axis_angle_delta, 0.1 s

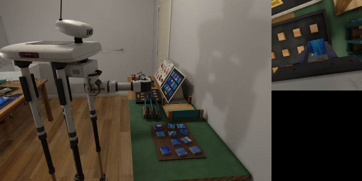R 573 465 61, 38 10 -92, 24 -97 -1, 49. Base. Camera 781 -1004 725, -21 90 -38, 97 22 -2

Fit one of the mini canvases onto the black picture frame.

position: 0.1 0.0 -1.3; rotation: 0.61 -0.78 0.12 0.2; gripper: 3.9
base: 0.0 0.0 0.0
